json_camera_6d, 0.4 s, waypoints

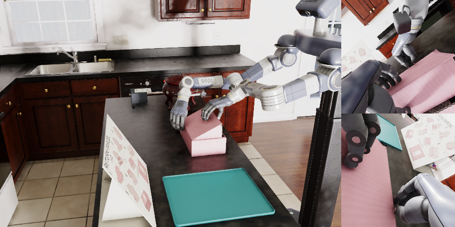R 56 74 1631, -2 96 28, -32 26 -91, 0, tips 14 44 124, 22 53 126, 4 51 125, -13 51 122, -27 53 109. L 198 25 1596, -32 90 30, 93 24 27, 52, tips 15 -13 125, 21 -80 125, 4 -80 125, -12 -79 122, -28 -82 109. Base. Camera 750, -2 -93 -37
{"right": {"position": [0.056, 0.074, 1.631], "rotation": [0.948, 0.108, -0.301, -0.319, 0.260, -0.911], "gripper": 0.000, "thumb": [0.014, 0.044, 0.124], "index": [0.022, 0.053, 0.126], "middle": [0.004, 0.051, 0.125], "ring": [-0.013, 0.051, 0.122], "little": [-0.027, 0.053, 0.109]}, "left": {"position": [0.198, 0.025, 1.596], "rotation": [-0.173, -0.368, 0.914, 0.930, 0.243, 0.274], "gripper": 0.052, "thumb": [0.015, -0.013, 0.125], "index": [0.021, -0.080, 0.125], "middle": [0.004, -0.080, 0.125], "ring": [-0.012, -0.079, 0.122], "little": [-0.028, -0.082, 0.109]}, "base": [0.000, 0.000, 0.000]}

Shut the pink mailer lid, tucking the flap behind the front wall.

{"right": {"position": [0.056, 0.074, 1.631], "rotation": [0.947, 0.108, -0.301, -0.320, 0.260, -0.911], "gripper": 0.000, "thumb": [0.016, 0.047, 0.123], "index": [0.021, 0.049, 0.125], "middle": [0.004, 0.050, 0.125], "ring": [-0.013, 0.051, 0.122], "little": [-0.027, 0.053, 0.109]}, "left": {"position": [0.200, 0.034, 1.600], "rotation": [-0.174, -0.365, 0.915, 0.941, 0.212, 0.263], "gripper": 0.039, "thumb": [0.016, -0.019, 0.124], "index": [0.020, -0.079, 0.125], "middle": [0.005, -0.079, 0.125], "ring": [-0.012, -0.080, 0.122], "little": [-0.028, -0.082, 0.109]}, "base": [0.000, 0.000, 0.000]}
